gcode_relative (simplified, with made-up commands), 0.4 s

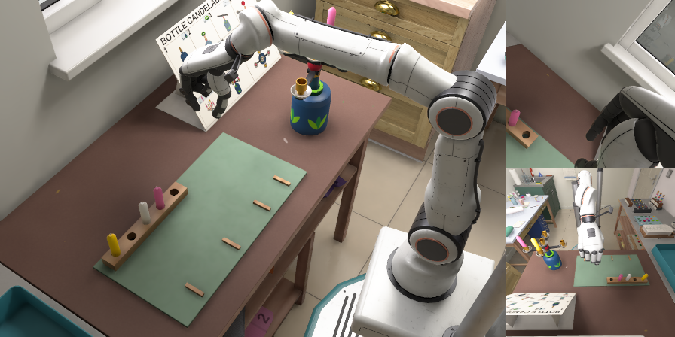R 654 -49 1029, -1 1 -100, 100 -7 -1, 18, tips 21 39 176, 22 94 178, 9 61 105, -14 57 94, -30 56 85. Camera 188 834 1934, 24 -62 -75, -93 -37 1

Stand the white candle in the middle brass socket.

G91 G1 X28.2 Y81.2 Z-40.1 A-0.1 B-0.1 C2.9 S17.6
